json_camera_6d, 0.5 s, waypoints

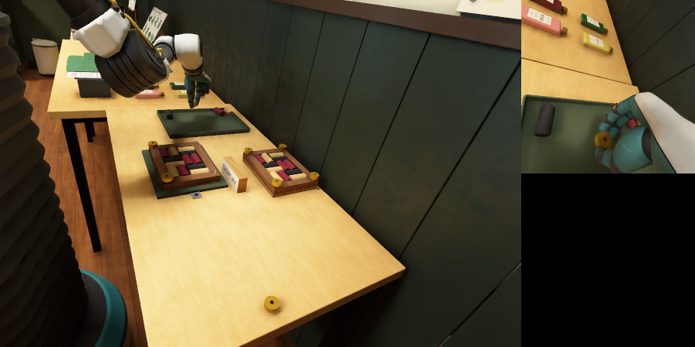R -240 -252 990, -15 84 53, 8 -52 85, 17, tips 15 30 124, 24 63 125, 6 62 126, -10 43 56, -22 42 51. Base. Camera 430, 15 -83 -53
{"arm": {"position": [-0.240, -0.252, 0.990], "rotation": [-0.985, -0.170, -0.011, 0.081, -0.523, 0.849], "gripper": 0.017, "thumb": [0.015, 0.030, 0.124], "index": [0.024, 0.063, 0.125], "middle": [0.006, 0.062, 0.126], "ring": [-0.010, 0.043, 0.056], "little": [-0.022, 0.042, 0.051]}, "base": [0.000, 0.000, 0.000]}

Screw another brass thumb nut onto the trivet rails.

{"arm": {"position": [-0.239, -0.252, 0.990], "rotation": [-0.985, -0.170, -0.011, 0.081, -0.523, 0.849], "gripper": 0.002, "thumb": [0.016, 0.042, 0.121], "index": [0.023, 0.058, 0.124], "middle": [0.006, 0.055, 0.123], "ring": [-0.011, 0.043, 0.056], "little": [-0.021, 0.041, 0.052]}, "base": [0.000, 0.043, -0.285]}
